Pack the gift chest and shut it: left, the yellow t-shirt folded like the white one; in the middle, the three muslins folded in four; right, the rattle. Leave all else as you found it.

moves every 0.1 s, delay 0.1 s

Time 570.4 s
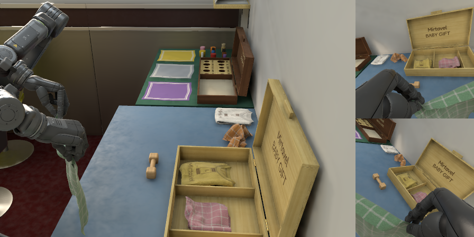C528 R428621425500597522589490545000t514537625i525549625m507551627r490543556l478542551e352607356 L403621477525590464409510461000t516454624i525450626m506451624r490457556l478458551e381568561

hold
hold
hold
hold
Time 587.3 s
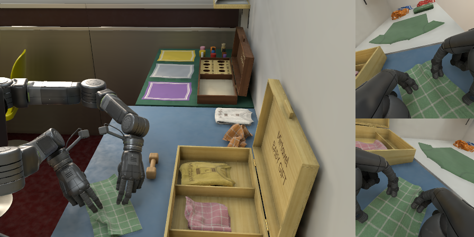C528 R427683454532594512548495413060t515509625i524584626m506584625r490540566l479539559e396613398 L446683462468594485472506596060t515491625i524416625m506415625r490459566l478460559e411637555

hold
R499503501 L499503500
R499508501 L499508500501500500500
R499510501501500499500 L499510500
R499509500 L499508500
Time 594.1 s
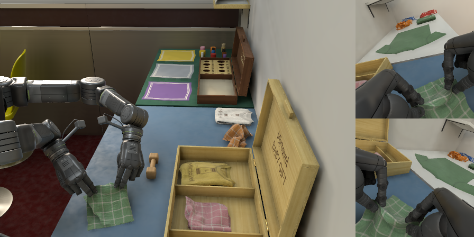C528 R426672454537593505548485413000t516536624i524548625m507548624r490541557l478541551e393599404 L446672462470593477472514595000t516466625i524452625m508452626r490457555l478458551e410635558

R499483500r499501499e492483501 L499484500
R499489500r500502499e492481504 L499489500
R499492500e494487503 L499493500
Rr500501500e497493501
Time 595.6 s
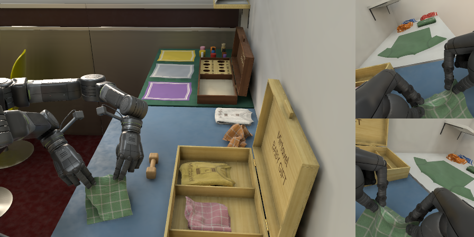C528 R426666454537593505548485413000t516536624i524548625m507548624r490543556l478542551e390591405 L446665462470593477473514595000t516466625i524452625m508452626r490457555l478458551e411632558

R500475500502500501500 L501476500501500499500
R501472499502500501500 L501472500502500499500t501478492i497509496m498509495
R501474499 L501474500503500500500t500480493m498508495
R501477499501500501500 L502478499t501476492i496510496m497509495
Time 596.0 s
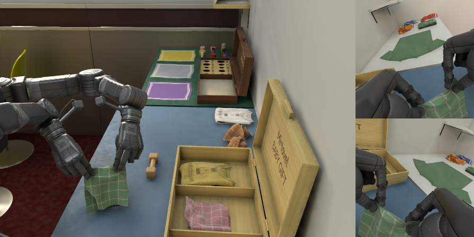C528 R427656454536593507548488413000t516536624i524548625m507548624r490543556l478542551e386587401 L447656462471593479473513595000t517466625i525452625m508452626r490457555l478458551e411626557

R501483499502500501500 L502483499501500501500t500480493i496509496m497508495
R501488500 L501488500501500501500
L500493500501500500500t501478492m499509495
R499497500 Lt501474490i496509496m499511494
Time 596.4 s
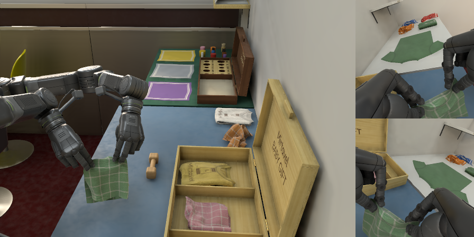C528 R427649454534594509548490413000t516536624i524548625m507548624r490543556l478542551e383585399 L448649462470593481472511596000t516467626i524453624m505452626r490457555l478458551e411622554

Lt501479493i497507497m500508496
hold
hold
hold
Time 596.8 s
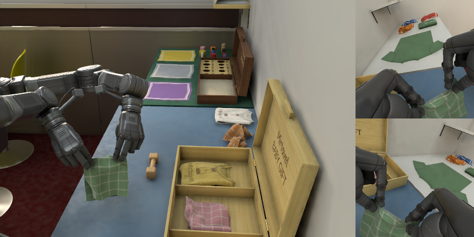C528 R428649454534594508548490413000t516536624i524548625m507548624r490543556l478542551e383584399 L448648462470593481472510596000t516467626i525453624m506452626r490457555l478458551e411622554

hold
hold
hold
hold
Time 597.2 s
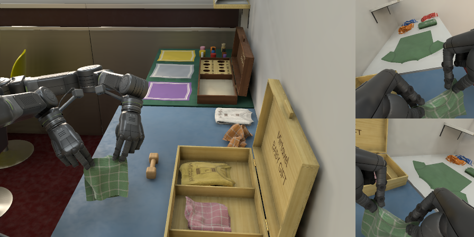C528 R428649454535593508548490413000t516536624i524548625m507548624r490543556l478542551e383584399 L448648462470593481472510596000t516467626i525453624m505452626r490457555l478458551e411622554

hold
hold
hold
hold
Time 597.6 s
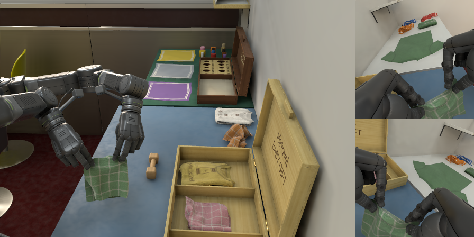C528 R428649454534593508548490413000t516536624i524548625m507548624r490543556l478542551e383584399 L448649462470593481472510596000t516467626i525453624m505452626r490457555l478458551e411622554

hold
hold
hold
hold
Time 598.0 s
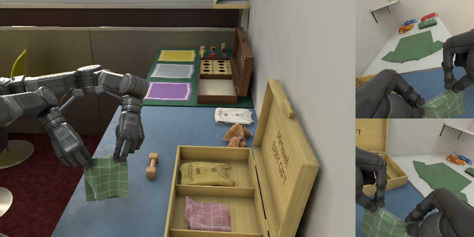C528 R428649454534593508548490413000t516536624i524548625m507548624r490543556l478542551e383584399 L448649462470593481472510596000t516467626i525453624m505452626r490457555l478458551e411622554

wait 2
R500498498500498500500 L500498501500498500500
R501496496501496500500 L500496500501495500500
R503494493501492501500 L501494499501492500500
R506492491501489501500 L502493499502490501500
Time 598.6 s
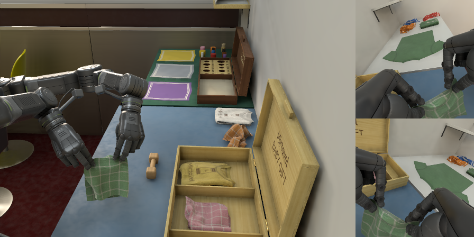C528 R428648453534594510550491414000t516536624i524548625m507548624r490543556l478542551e382585397 L448648462470593481469510595000t516467626i525453624m505452626r490457555l478458551e411621555

R509491487502487501500 L503491498502487501500
R511490485502485501500 L504490496502484501500e497483503
R512490483501483501500 L505491495502483501500e496481502
R513490483501483500500 L505492495501484500500
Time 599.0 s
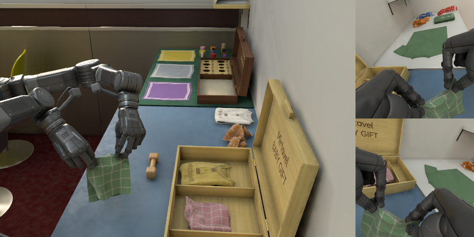C528 R433645447529594519568494426000t516536624i524548625m507548624r490543556l478542551e375588382 L450645460473594477449506586000t516467626i525453624m505452626r490457555l478458551e409614557

R515492483501483500500 L505492494501484500500
R516493483501483500500 L506493494501483500500
R517493482501483500500 L507493492500483500500
R518494481501483500500 L507494491500483500500
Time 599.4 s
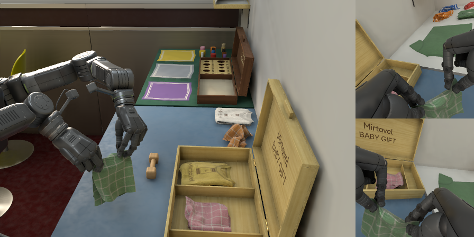C528 R439642441523594526583495445000t516536624i524548625m507548624r490543556l478542551e368595371 L453642457479594473430505571000t516467626i525453624m505452626r490457555l478458551e408607555

R519494480500483500500 L507495489500483500500
R521494480500483499500 L507495488500484500500e497482485
R522495480500483499500 L508495487500484499500e496482481
R522496480500483500500e496512492 L508495487500483499500e496483479
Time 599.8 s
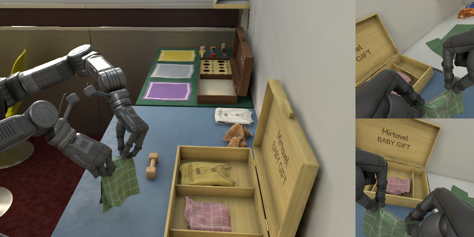C528 R446640433516594530593496464000t516536624i524548625m507548624r490543556l478542551e365599366 L456641453484594469417504555000t516467626i525453624m505452626r490457555l478458551e407602551

R521498480500483500500e499511495 L508498487500483499500e496486479
R521496482500484498500e501509497 L508496487499483499500e495485477
R518499484500486497500e502511497 L506499489499485498500
R516499487500488496500 L505499491499488497500
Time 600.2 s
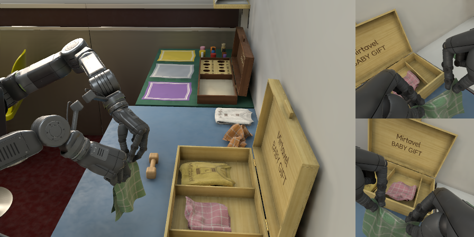C528 R456640425508594533599495490000t516536624i524548625m507548624r490543556l478542551e364605363 L461640446494594466405506531000t516467626i525453624m505452626r490457555l478458551e405594541

R512498491500491496500 L503498494499492497500
R508499495500494497500 L502499496500494498500
L501499499500497498500t501477492m500509495
R500498500 L499499501t501479493m500508495
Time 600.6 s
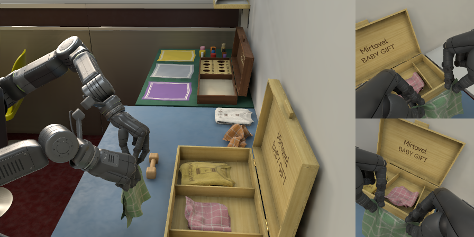C528 R461640421509593534599490502000t516536624i524548625m507548624r490543556l478542551e365608363 L463639443502594465402509519000t516467626i525453624m506452626r490457555l478458551e403592537

hold
hold
hold
hold
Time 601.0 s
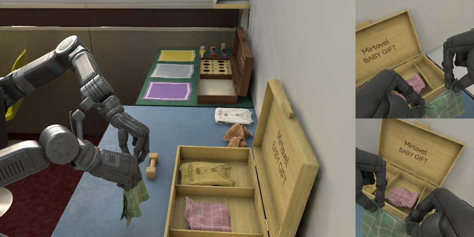C528 R461639421509593535599490502000t516536624i524548625m507548624r490543556l478542551e365608363 L463639443503594465402510520000t516467626i525453625m507452626r490457555l478458551e403592537

L499499501
hold
hold
hold
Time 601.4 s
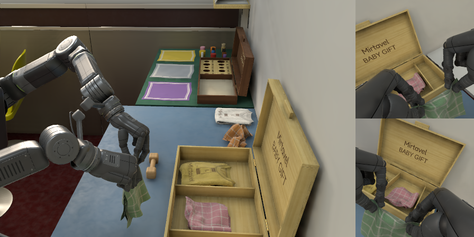C528 R461639421509593535599490502000t516536624i524548625m507548624r490543556l478542551e365608363 L463640443503594465402510520000t516467626i525453625m507452626r490457555l478458551e403592537

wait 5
R495498504 L495499504
R473498519500499500500 L473498519
R451498535 L451497535e486478542
R471497520 L471496521t500478493e491486521
R517497488 L516498489500500501500t501475491i496509496m498510494
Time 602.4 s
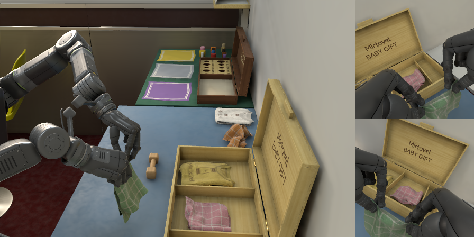C528 R451640427509593535599490502000t515536624i524548625m507548624r490543556l478542551e361607361 L453639449503593465402510520000t516467626i525453625m507452626r490457555l478458551e400587546

R552501464 L551502464t501473490m498511494
R532504478 L531504478t501477492i496508497m499509495
R483500512e491495496 L484500513t501474490i495508496m500510494e494489518
R462493527 L463493529t501473490i495509496m499511494
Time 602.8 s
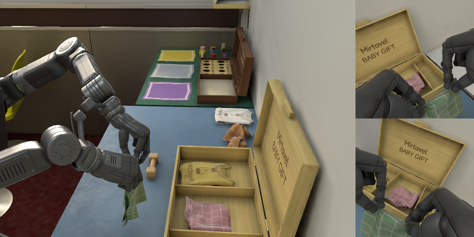C528 R462641420507593535600491502000t515536624i524548625m507548624r490543556l478542551e364608362 L463641442501594465402508520000t517467626i525453625m507453625r490457555l478458551e403591540

R491492507 L491492508t500478493i496509497m498508496
R525499483 L525500484t501475491i496511495m498510495
R529505480 L528506481t502472489i495512495m499511494
Lt502469487i495514494m498513492
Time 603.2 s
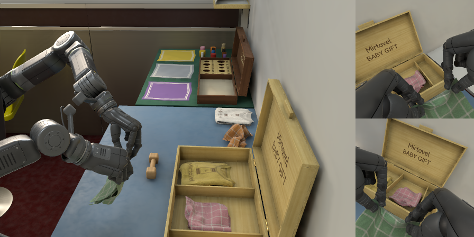C528 R458638423509593534599489503000t515536624i524548625m507548624r490543556l478542551e364607363 L460638445502593464402510520000t516466626i524452625m506453626r490457555l478458551e403591539

Lt503466484i496516492m497514491
L495494504t504463482i497518491m498514490
Lt503464484i496516492m498514491
Lt501472489i496512495m498511494
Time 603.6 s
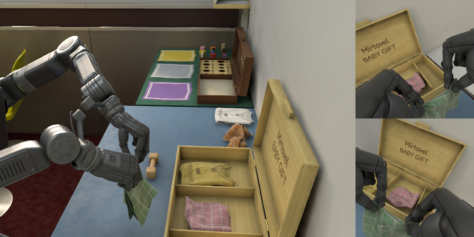C528 R461639421509593535599490503000t515536624i524548625m507548624r490543556l478542551e365608363 L463639443502593465402510520000t517466625i524452625m507453625r490457555l478458551e403592537

Lt499480493i497508496m499507496
hold
hold
hold
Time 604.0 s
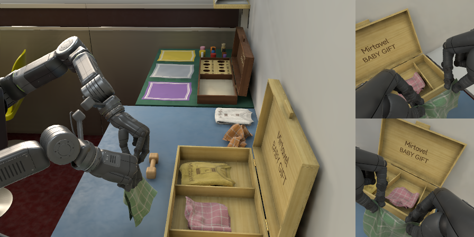C528 R461640421508593535599490502000t515536624i524548625m507548624r490543556l478542551e365608363 L463640443502594465402509520000t517467626i524453625m507453625r490457555l478458551e404592537

R498497502 L498498503
R499497503 L498498503
hold
hold
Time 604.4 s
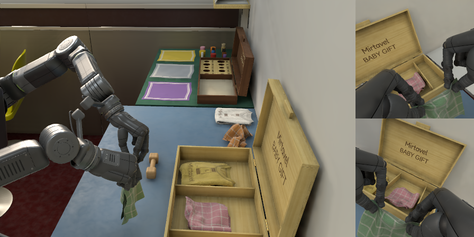C528 R461639422508593535599490503000t515536624i524548625m507548624r490543556l478542551e366607363 L463639443502594465402509520000t517467626i524453624m507453625r490457555l478458551e404592537

hold
hold
hold
hold
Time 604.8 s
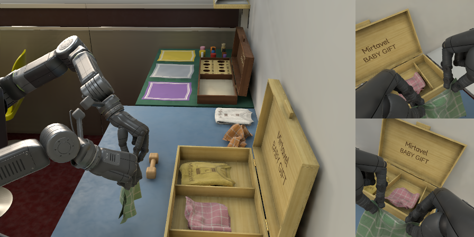C528 R461639422508593535599490503000t515536624i524548625m507548624r490543556l478542551e366607363 L463639443502594465402509520000t517467626i524453624m507453625r490457555l478458551e404592537

hold
hold
hold
hold
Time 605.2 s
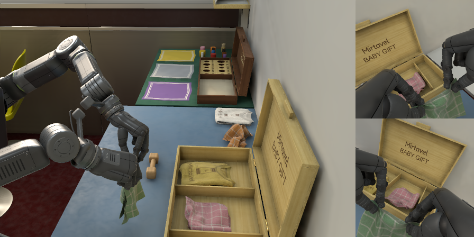C528 R461639422508593535599490503000t515536624i524548625m507548624r490543556l478542551e366607363 L463639443502594465402509520000t517467626i524453624m507453625r490457555l478458551e404592537

hold
hold
hold
hold
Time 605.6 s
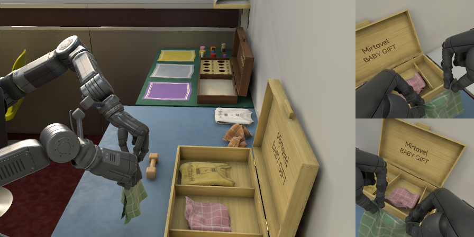C528 R461639422508593535599490503000t515536624i524548625m507548624r490543556l478542551e366607363 L463639443502594465402509520000t517467626i524453624m507453625r490457555l478458551e404592537

hold
hold
hold
hold
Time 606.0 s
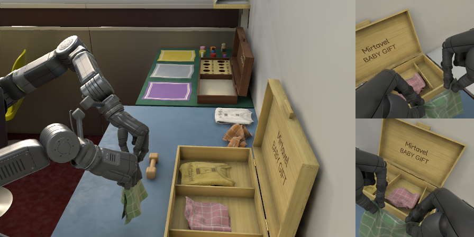C528 R461639422508593535599490503000t515536624i524548625m507548624r490543556l478542551e366607363 L463639443502594465402509520000t517467626i524453624m507453625r490457555l478458551e404592537

hold
hold
hold
hold
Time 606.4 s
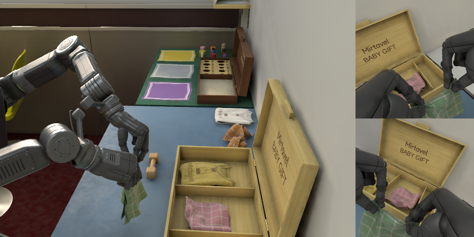C528 R461639422508593535599490503000t515536624i524548625m507548624r490543556l478542551e366607363 L463639443502594465402509520000t517467626i524453624m507453625r490457555l478458551e404592537

hold
hold
hold
hold
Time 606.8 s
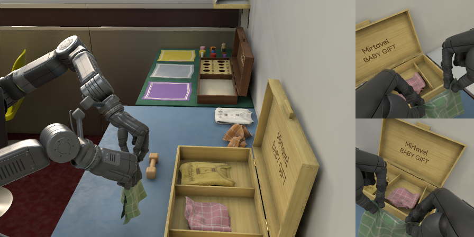C528 R461639422508593535599490503000t515536624i524548625m507548624r490543556l478542551e366607363 L463639443502594465402509520000t517467626i524453624m507453625r490457555l478458551e404592537

hold
hold
hold
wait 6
B502501500
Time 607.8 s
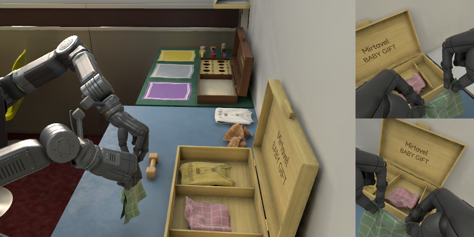C528 R461639422508593535599490503000t515536624i524548625m507548624r490543556l478542551e366607363 L463639443502594465402509520000t517467626i524453624m507453625r490457555l478458551e404592537

B510504500
B523509500
B536515500
B545519500
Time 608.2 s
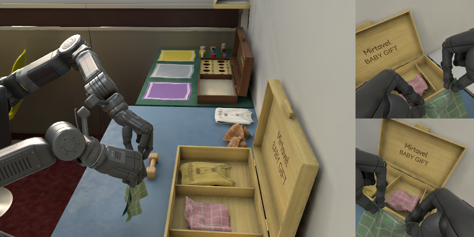C528 R469638424509593535599489502000t515536624i524548625m507548624r490543556l478542551e375607366 L470638446503594465402510520000t517467626i524453624m507453625r490457555l478458551e413592540

R504501502 B549520500
B547519500
B541516499
B530512499
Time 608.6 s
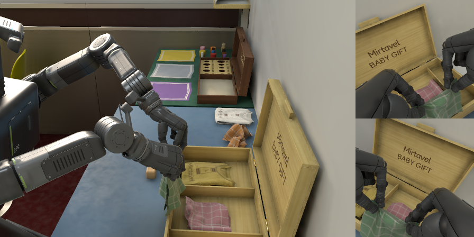C528 R490640431508593535600491503000t515536624i524548625m507548624r490543556l478542551e391608371 L492640452501593465402509519000t517467626i524453624m507453625r490457555l478458551e429592545

B517507500
hold
hold
hold
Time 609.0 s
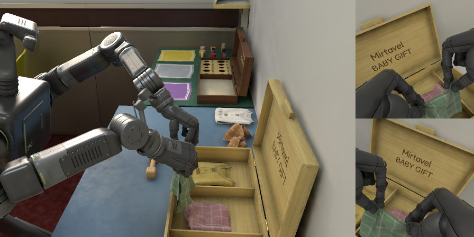C528 R495639432508593535599490502000t515536624i524548625m507548624r490543556l478542551e399607373 L497639454502594465402509520000t517467626i524453625m507453625r490457555l478458551e438592548

hold
hold
hold
hold
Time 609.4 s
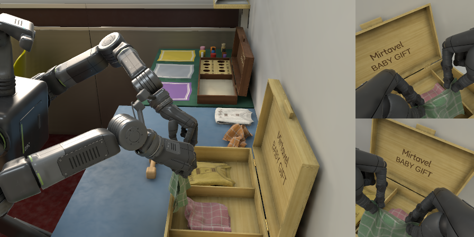C528 R495639432508593535599490502000t515536624i524548625m507548624r490543556l478542551e400608374 L497639454502594465402509520000t517467626i524453625m507453625r490457555l478458551e438592548

hold
hold
hold
hold
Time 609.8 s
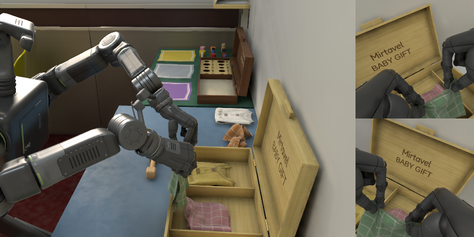C528 R495639432509593535599490502000t515536624i524548625m507548624r490543556l478542551e400607374 L497639454502594465402509520000t517467626i524453625m507453625r490457555l478458551e438592548

hold
hold
hold
hold
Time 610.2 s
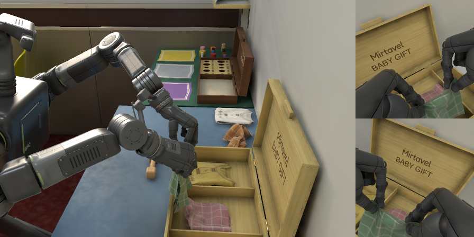C528 R495639432508593535599490502000t515536624i524548625m507548624r490543556l478542551e400607374 L497639454502594465402509520000t517467626i524453625m507453625r490457555l478458551e438592548

hold
hold
hold
hold
